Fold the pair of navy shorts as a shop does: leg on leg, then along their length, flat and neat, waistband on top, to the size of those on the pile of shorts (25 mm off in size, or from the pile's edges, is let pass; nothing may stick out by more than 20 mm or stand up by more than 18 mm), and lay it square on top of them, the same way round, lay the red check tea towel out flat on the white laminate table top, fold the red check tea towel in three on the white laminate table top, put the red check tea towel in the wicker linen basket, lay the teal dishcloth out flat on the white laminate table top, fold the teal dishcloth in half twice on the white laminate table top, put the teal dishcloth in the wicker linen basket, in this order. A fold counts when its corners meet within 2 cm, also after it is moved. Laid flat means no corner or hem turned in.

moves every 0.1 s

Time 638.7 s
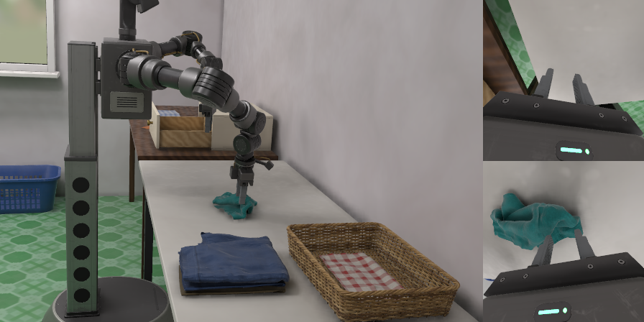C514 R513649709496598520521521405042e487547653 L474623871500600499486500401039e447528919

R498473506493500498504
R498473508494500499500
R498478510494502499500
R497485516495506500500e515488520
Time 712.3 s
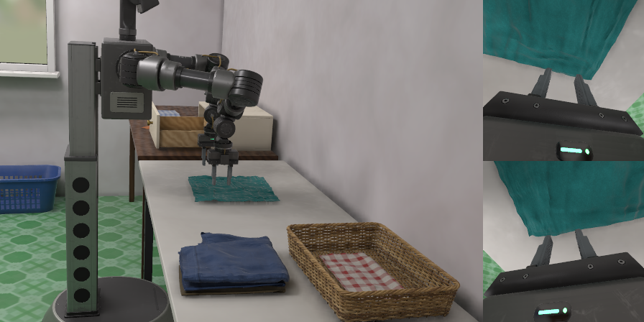C514 R495648749500600500598500522045e511551698 L481648819500600500402500478045e480550872

hold
hold
hold
R507500501 L507501502
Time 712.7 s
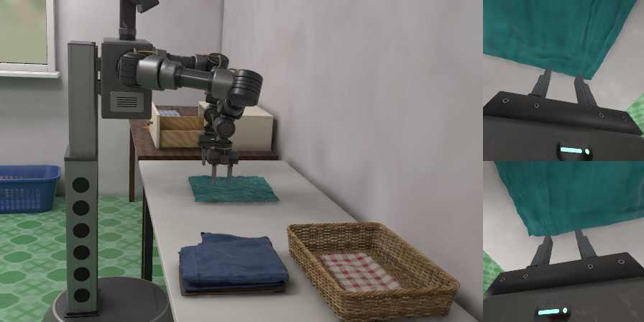C514 R495648749500600500598500522045e511551698 L481649819500600500402500478045e480550872

R515500503500501500500 L516500504500501500500
R522500505 L523500506
R526500505500501500500 L527501506500501500500
R530501506500501500500 L531501507500501500500
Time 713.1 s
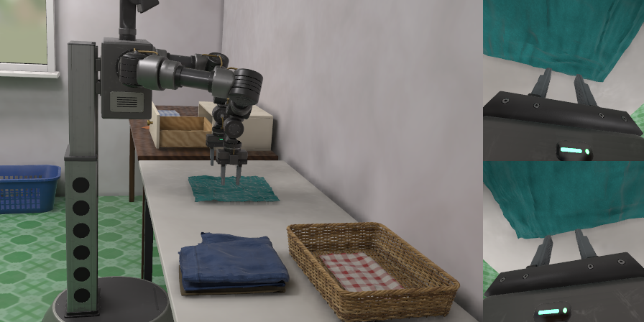C514 R505648751500600500598500520045e511550698 L491649821500600500402500479045e480549873

R532502506500502500500 L534501508500502500500
R534502506 L536501508
R536502507500501500500 L538502508500501500500
R538502507500502500500 L539502509500502500500
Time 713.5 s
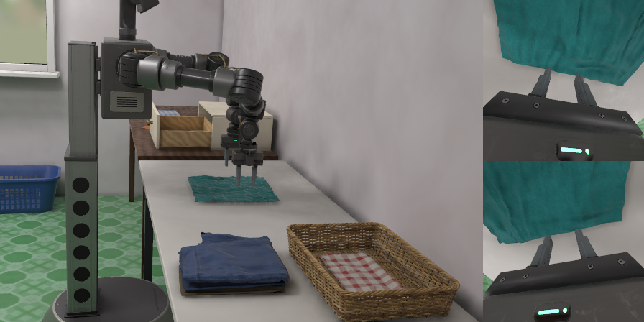C514 R520649754499600500598501518045e512550701 L507650824499600500402499482045e481549870

R538503507 L539503509
R537504507 L539504509500501499500
R535506507 L537506508
R534508506 L535508507
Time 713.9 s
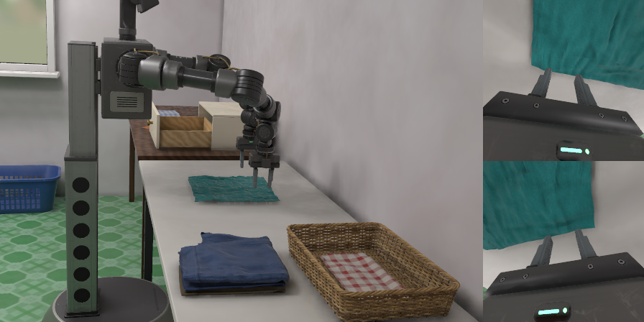C514 R535652756499600500599501517045e513551708 L523652828499600500401499483045e482551863

R532510505 L533510506
R528510505500501499500 L530511506
R525510505 L527511505
R521509505 L522510504
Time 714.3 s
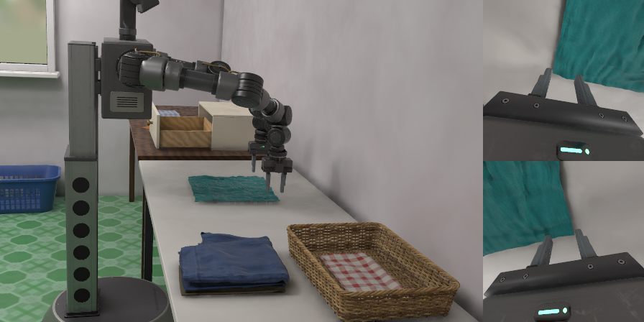C514 R546655758500600500599500516045e513555717 L534656829499600499401499483045e483557850

R517508503 L518508503
R509504501 L511504502
R503501501
hold
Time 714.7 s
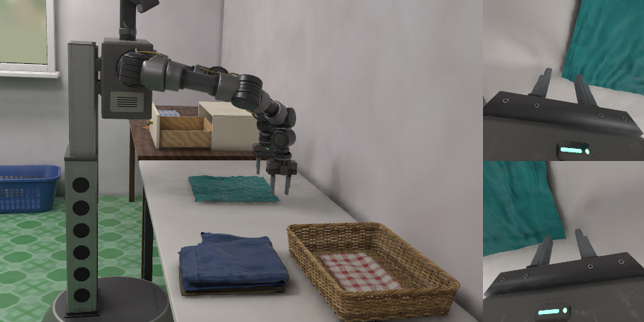C514 R551658759500600500599500516045e512557722 L539658830500600500401500483045e482562841

hold
R499507499 L500506500
R500514499 L500513500
R500518499500500501500 L500518500500500501500
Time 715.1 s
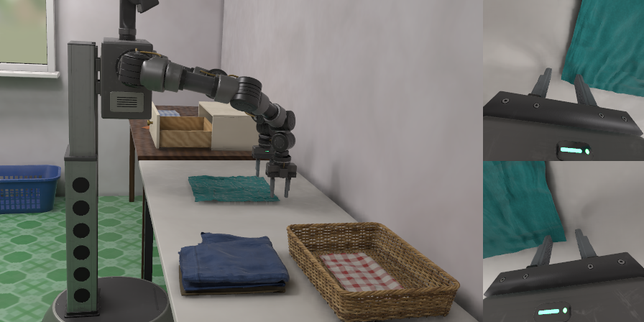C514 R551660759500600500599500516045e512559723 L539661830500600500401500483045e482565840

R499517499500500501496 L501517500500500501496
R498511500 L499511499
R498503500500500500495 L497503500500500500495
R497502500500500500495 L497502500500500500495
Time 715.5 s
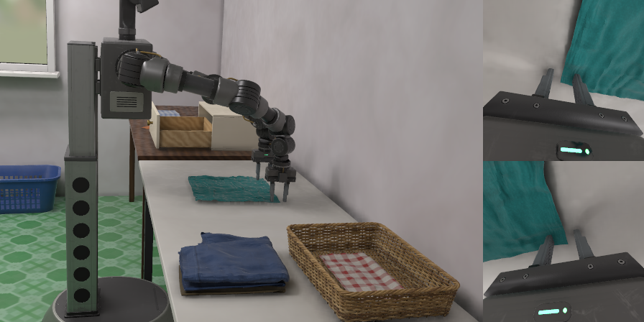C514 R550665758499600500599501516038e511562725 L538665830499600500401499483036e480570835

R497502499500500500495 L498502500500500500495
R497501499500500500495 L497502500500500500495
R497501499500500500495 L497502499500500500495
R497502500500500500495 L497502499500500500495
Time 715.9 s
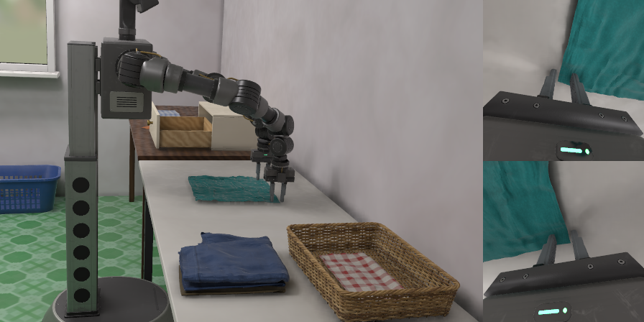C514 R549665758499600500599501516030e512562723 L537665830499600500401499483027e480569837

R497501500500500500495 L497502500500500500495
R497501500500500500495 L497502500500500500496
R497502499500500500495 L497502500500500500495
R497501499500500500495 L497502499
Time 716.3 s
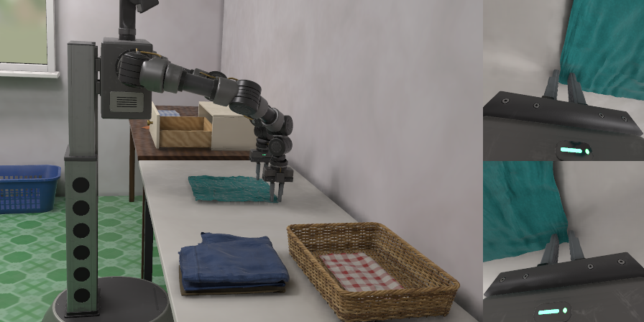C514 R547665758499600500599501516018e512562722 L536665830499600500401499483018e481568840

R497501499500500500495 L497502500500500500495
R498502499500500500495 L497502499
R498501500500500501495 L497502500500500500496
R497501500500500501496 L497502500
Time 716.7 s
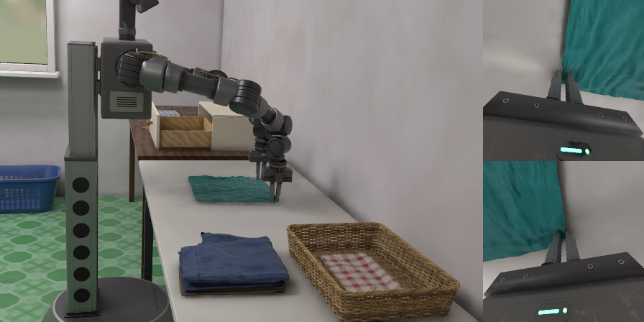C514 R546665758499600500599501516010e512562721 L535665829499600500401499483010e481566842

R497502499500500500497 L497502500500500500497
hold
R500501500500500500504 L499502500500500500503
hold
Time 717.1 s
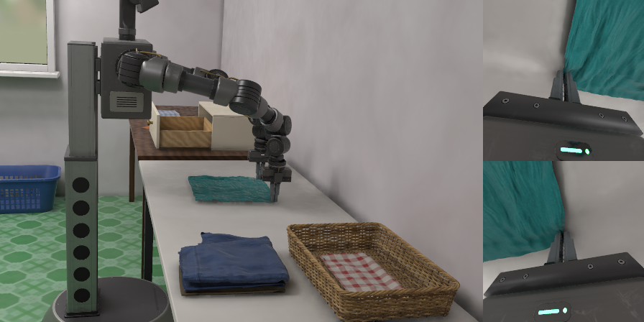C514 R546665758499600500599501516004e512562720 L534665829499600500401499483005e481566844

R500502500500500500497 L499502500500500501497
R500501500500500500497
L499502500500500500500
R500502500 L500502500500500500504
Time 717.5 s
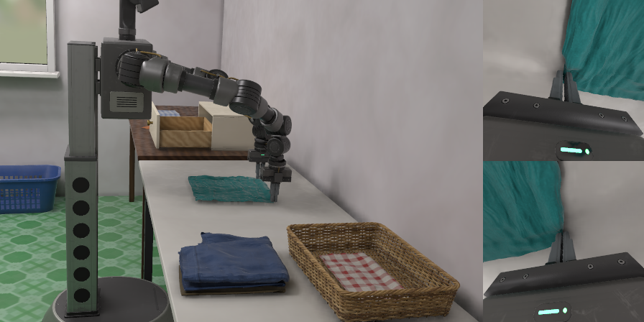C514 R546665758499600500599501516002e512562720 L534665829499600500401499483005e481566844

hold
R500502500500500500497
L500502500500500500504
hold
R500502500500500500504
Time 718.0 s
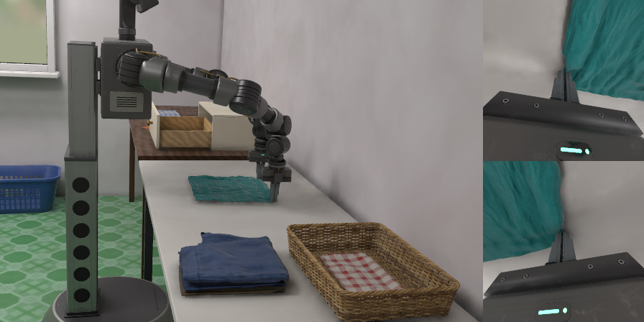C514 R546665758499600500599501516002e512562720 L534665829499600500401499483002e481566843

hold
hold
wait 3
R498496499 L497497500
R497491499 L496492500
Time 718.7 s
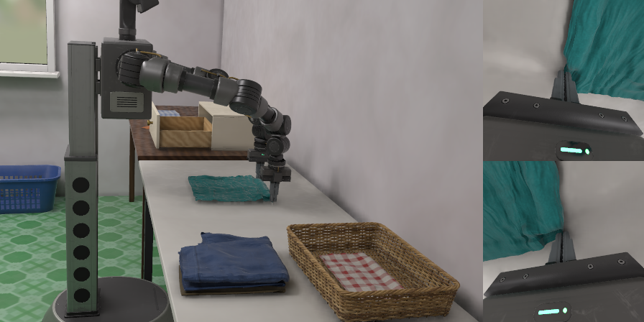C514 R545664757499600500599501516002e512561719 L534664829499600500401499483002e482565845

R497487499500500499500 L495487500500500499500
R496485498 L495484499
R495485498 L495485499
R496487498 L496488499
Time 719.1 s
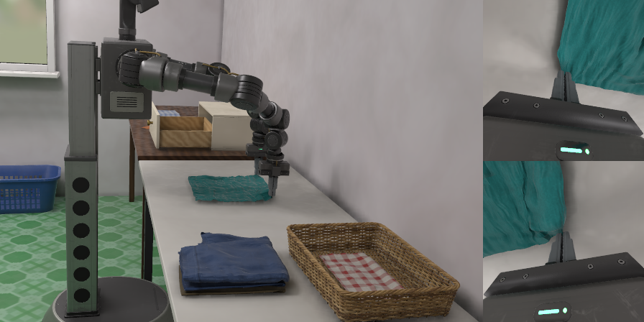C514 R544658757500600500599500516002e512557715 L532658829500600500401500483002e483559852

L497493500500500500500
R500498500
L500500500
hold
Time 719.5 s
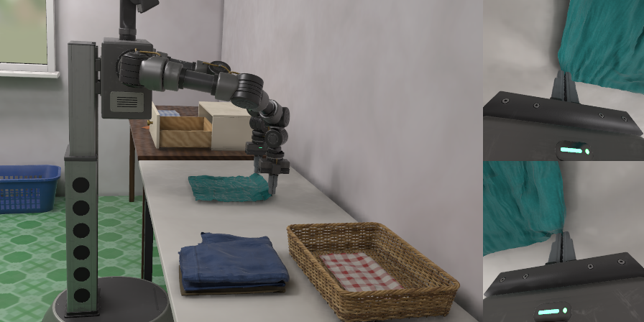C514 R543657757500600500599500516002e513555714 L531657829500600500401500483002e483557853

R499500500
hold
hold
hold
R498495499500500499500 L497495500
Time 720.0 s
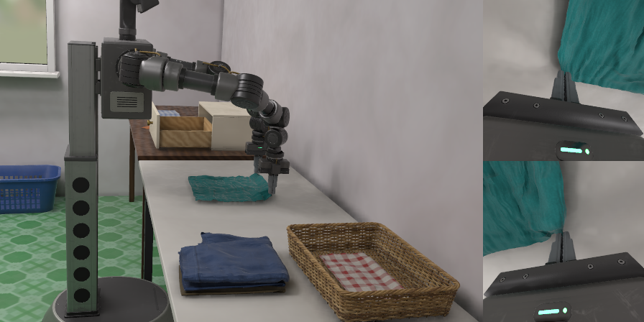C514 R543657757500600500599500516002e513555714 L531657829500600500401500483002e483557853

R495490499 L494490500500500499500
R493487499 L493487500
R491486499500500499500 L491486499
R491485498 L491485499500500499500
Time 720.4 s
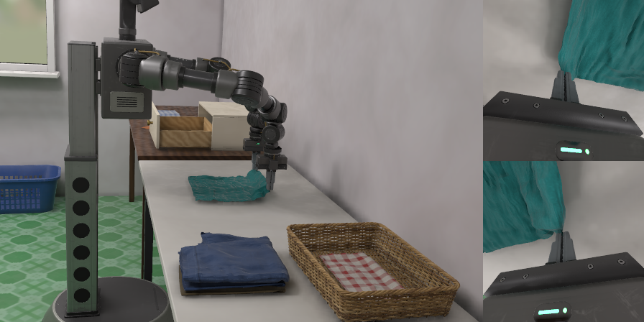C514 R541652756501600500599499516002e513552711 L529653829501600500401501483002e483553859

R490485498 L490485499
R489484498500500500500 L488485498
R487484498500500499500 L487485498501500500500
R486485497 L486484498501500499500
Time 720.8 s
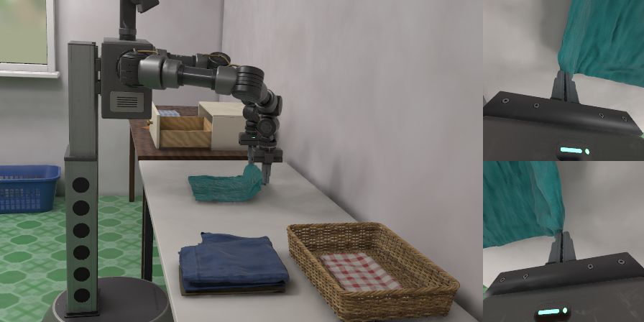C514 R536645756502600500599498516002e513547706 L524646828502600500401502483002e482548864

R485485496500500499500 L485484499
R483486497501500499500 L483486498500500499500
R483486497501500498500 L482486497500500498500
R481486497500500498500 L481486498500500498500
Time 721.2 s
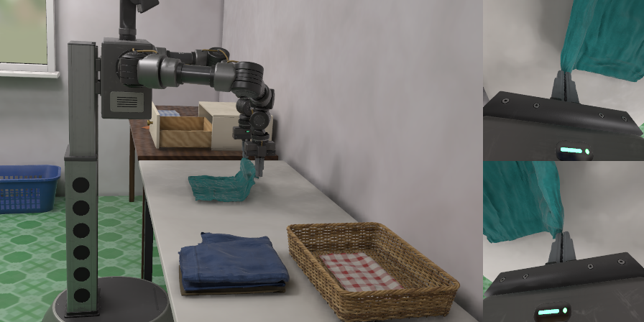C514 R530640754504600501599496516002e512544701 L518640827504600501402504483002e481543870

R479486496500500497500e498486491 L479485498500500497500
R478486495500500497500 L477486497501500497500
R477487495501500498500 L476488497501500497500
R476489495501500498500 L476490496
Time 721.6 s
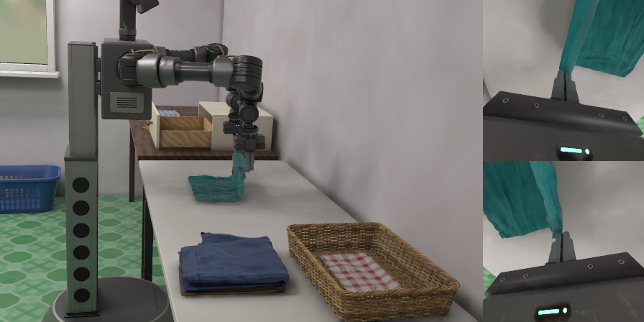C514 R521634753509600501598491516002e511539697 L509634826509600502402509483002e479538875

R476493495500500497500 L477493496500500498500
R477497495500500497500 L477497496501500497500
R477501496500500497500 L477501497501500497500
R477505495500500497500 L476505496501500497500
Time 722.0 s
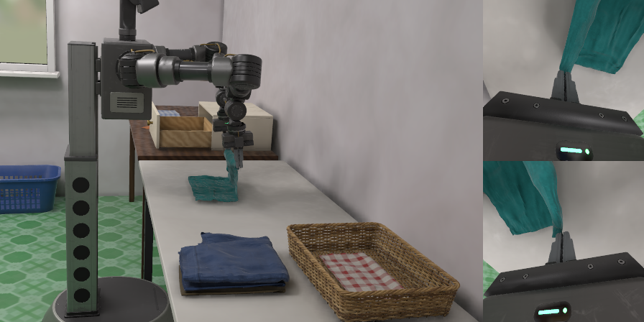C514 R510631751513599502598486516002e510538695 L497632825513599502402514483002e478537877

R477508496501500496500e501503506 L476508496501500497500e503500493
R477510496501500496500e502502510 L477510496501500497500e504497488
R477512496500500497500e503501515 L478511496501500497500e504501490
R478513496500499497500e503505517 L478513497500500496500e504507490
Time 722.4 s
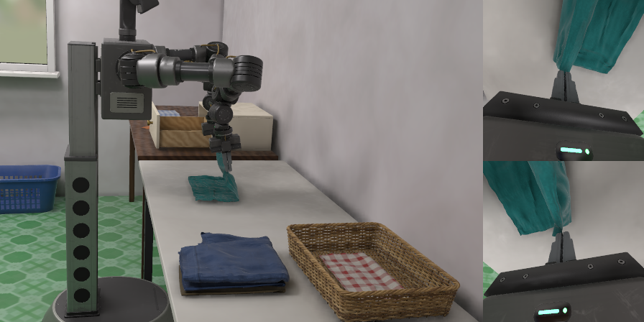C514 R501635749518598503597481516002e511539699 L489635823518598503403518483002e480538873

R480513497501500497500 L479514497500500497500e504510489
R481513497500500497500 L481513497501500497500e504512487
R483512496500500498500 L483512497
R484513496500500498500 L484512497501500498500
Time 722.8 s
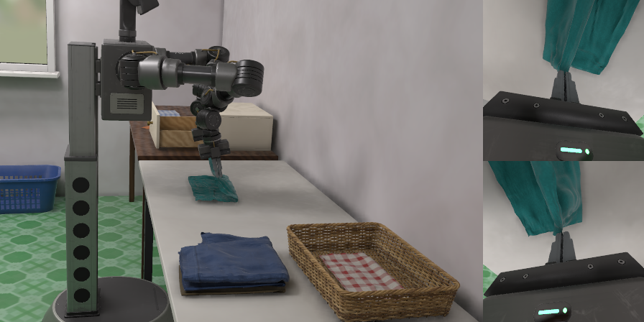C514 R492641748523597504596477516002e513545706 L479641822523597504404523483002e481543868

R485513497500500498500 L485513497
R486513498500500498500e501512522 L486514498501500498500
R488513498e500505523 L488513498
R489513498500500499500e500508520 L489512498500500498500
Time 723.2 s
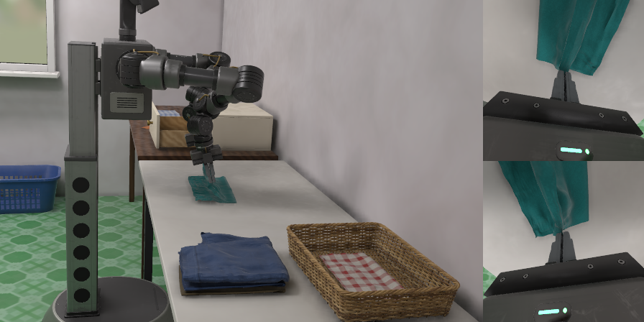C514 R486647747525597504595474516002e513549715 L473647821525597505405525484002e482549862

R490512498500500499500e499513516 L490512498
R492511498500500498500e500514515 L491511499500500499500
R493509498e498514513 L492510499501500499500
R495505500e500509507
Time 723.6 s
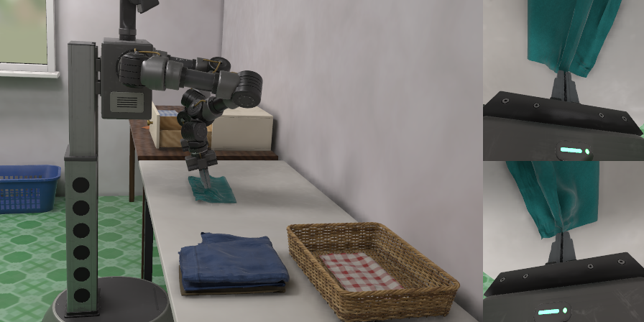C514 R482651746527596504595473516002e513555721 L470652820527596505405527484002e483554859

R498502500e501503502 L498502500
Re501499500
hold
hold
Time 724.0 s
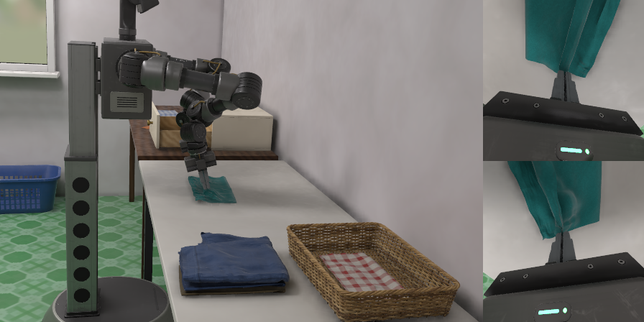C514 R482652746527596504595473516002e513556722 L469652820527596505405528484002e483555858

R503498500 L503498500
R508495500 L507495501
R513492501500500501500 L512492503499500501500
R516491502 L514491504499500502500
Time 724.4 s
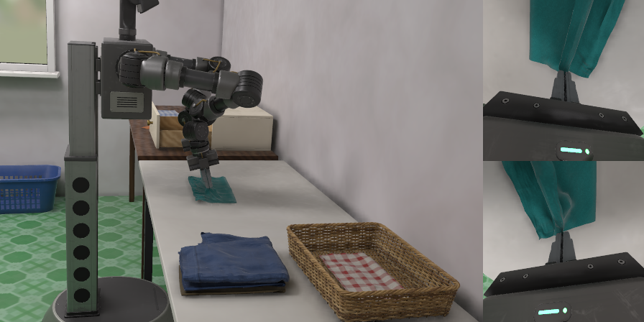C514 R484651746527596504595473516002e513553717 L471651820527596505405527484002e482553861

R518489503500500502500 L517489504
R520489503500500502500 L518488504500500501500
R522488503500500502500 L520488505500500502500
R524488503e499482482 L522488504500500502500
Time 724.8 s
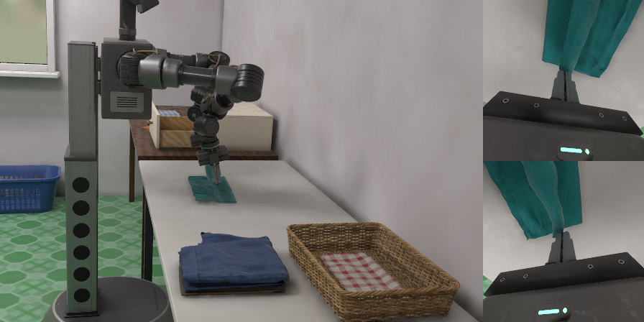C514 R493646748524597504596476516002e513547706 L480646822524597504404524484002e481547868

R526488504500500502500 L523488505500500502500
R526488505499500502500 L523488506500500502500
R526488504499500502500 L523489506500500502500
R525489504 L524489505500500502500
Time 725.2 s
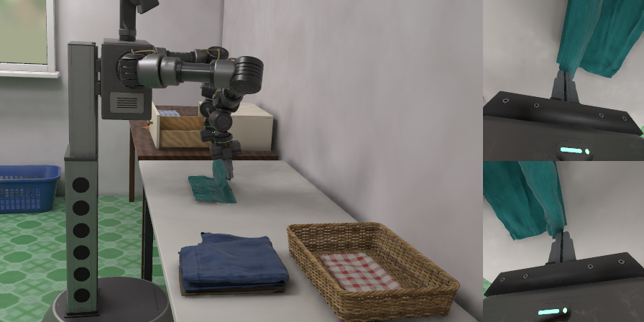C514 R504641749521598503596479516002e512540700 L490641824521598504404521484002e480542873

R525490504500500502500 L523490505
R524491504 L522491504500500501500
R522492503500500501500 L520493504500500501500
R520494503499500501500 L518494504500500502500
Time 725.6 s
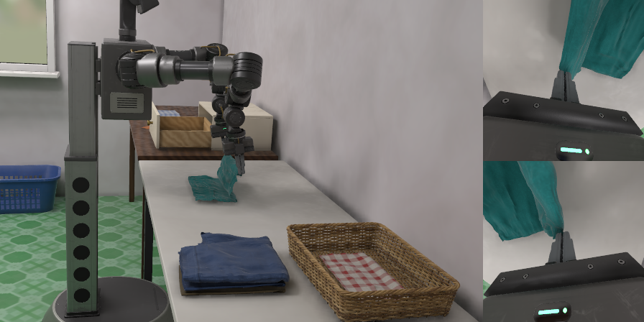C514 R514637751519598504597481517002e511537697 L499637825519598503403519483002e479539875

R517495503 L515495504
R514495503500500501500 L513495503500500501500
R509497501e500496502 L508497502
hold
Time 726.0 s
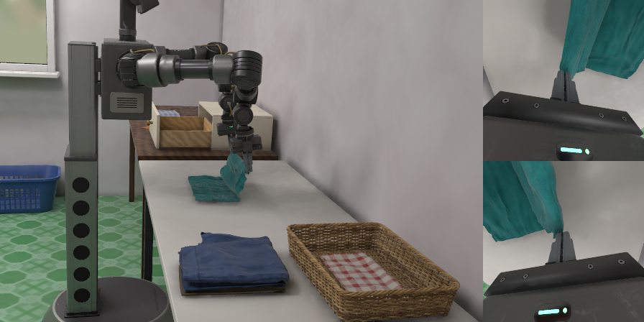C514 R520635752517598503597483517002e511535698 L504635826517599503403517483002e479538876

L500500500
hold
hold
R496500499 L496500500
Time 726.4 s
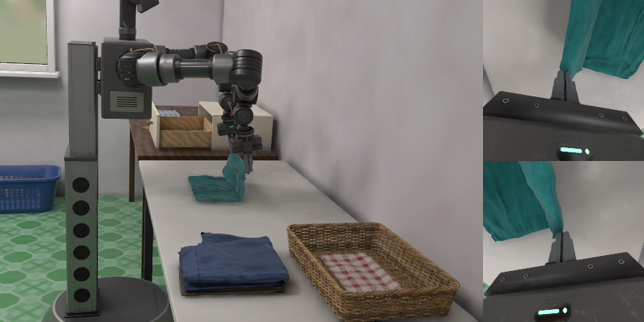C514 R520635752517598504597482517002e511535698 L505635826517598503403517484002e479538876

R491501498 L491501499
R487502497 L487502498500500499500
R485502497 L485503498
R484504497500501499500 L484504498
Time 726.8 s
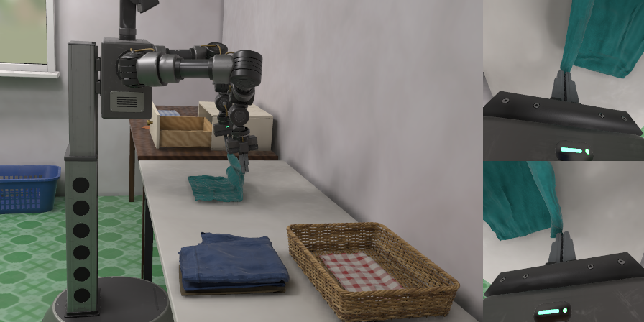C514 R516636751517598504597482517002e511536697 L500636826518598503403518483002e479538876

R483505497 L483505497e501501497
R482507496499500499500 L482506497501500499500e502500494
R482508496 L481507497e502505495
R481510496500500499500 L481509497500500499500e502510496
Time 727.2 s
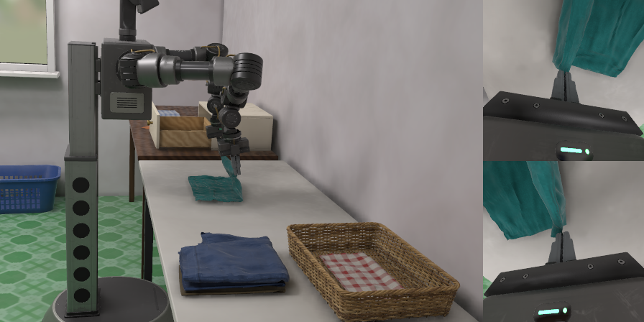C514 R509638750519598503597481516002e511538699 L494638825519598503403519484002e479540875

R481512497500500498500 L481512497500500499500e503512494
R482514497 L482515497501500499500e503513491
R482516496500500499500 L482516497501500499500e504514491
R482517496501500499500 L482516497e503515492
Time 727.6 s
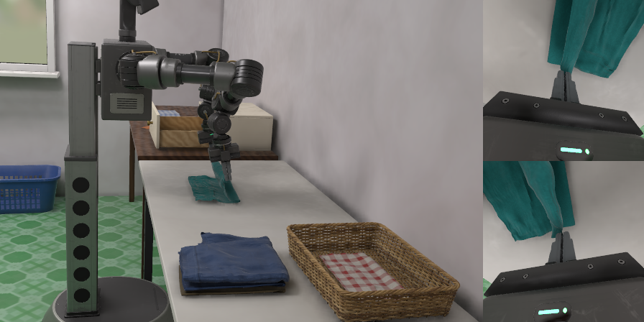C514 R500644749521598503596479516002e512544702 L485644823521598504404521484002e480545872

R482516497501500498500 L481516496500500499500e502516491
R481516496 L481517497e502516490
R482514497 L482514497501500498500e503516488
R482515496500500499500 L482514497e503516487
